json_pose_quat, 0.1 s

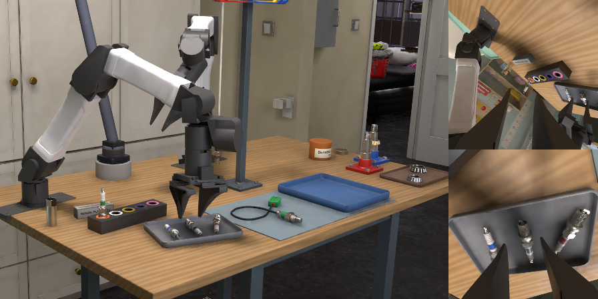R 450 -168 42, 11 -9 -99, 42 91 -4, 44. L 212 -34 188, -3 -72 -69, 86 33 -39, 33. Camera 1371 -1184 514, -62 75 -23, 77 64 4
{"right": {"position": [0.450, -0.168, 0.042], "rotation": [0.066, 0.211, 0.975, -0.033], "gripper": 0.044}, "left": {"position": [0.212, -0.034, 0.188], "rotation": [0.182, 0.460, 0.796, -0.349], "gripper": 0.033}}

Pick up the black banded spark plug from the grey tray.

{"right": {"position": [0.450, -0.167, 0.034], "rotation": [0.079, 0.214, 0.973, -0.029]}, "left": {"position": [0.213, -0.034, 0.188], "rotation": [0.183, 0.459, 0.797, -0.348]}}
